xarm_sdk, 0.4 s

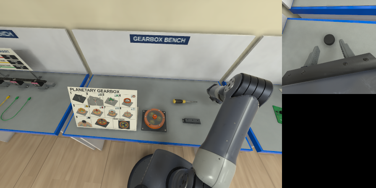R 720 -99 60, 51 -43 -74, -65 -76 -1, 58. Base. Camera 7 190 752, 53 30 -80, 49 -87 0
arm.set_servo_cartesian([720.3, -98.5, 59.8, -179.4, -42.2, -41.2])
arm.set_gripper_position(451)
base.move(0.0, 0.0, 0.0)

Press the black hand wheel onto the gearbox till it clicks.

arm.set_servo_cartesian([725.7, -102.4, 53.2, -179.3, -42.2, -41.2])
base.move(0.0, 0.1, 0.0)
